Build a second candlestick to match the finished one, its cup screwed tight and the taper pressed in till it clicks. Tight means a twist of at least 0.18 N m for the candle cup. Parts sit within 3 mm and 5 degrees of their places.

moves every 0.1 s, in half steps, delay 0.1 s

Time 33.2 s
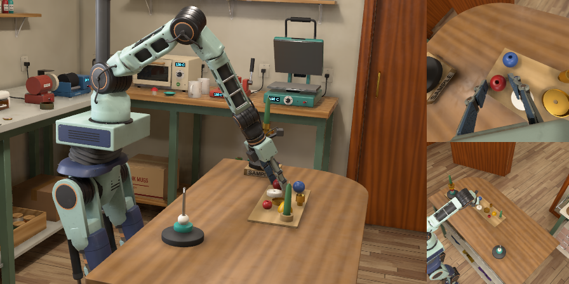C513 R563645722547585525547500412057e484515684

R500500500
R499502499500500500460
R500502500500500500460
R500500500500500500460
R500500500500500500460
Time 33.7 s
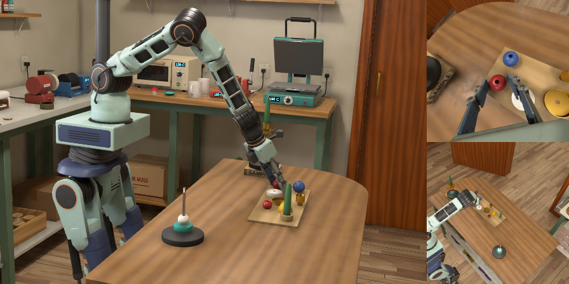C513 R563645722547585525547500412043e484516684

R500500500500500500490
R500500500500500500490
R500500500500500500490
hold
hold
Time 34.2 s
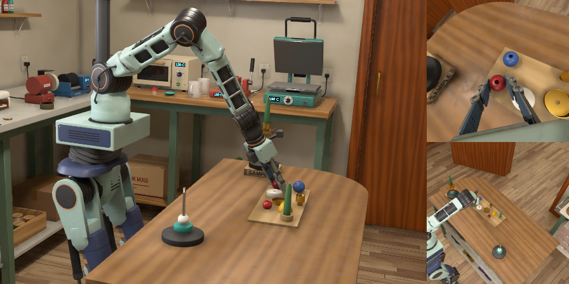C513 R563645722547585525547500412039e484516684

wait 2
R500484500
R499466499
R493444493
R486430483500504500500
R465440458500518500500
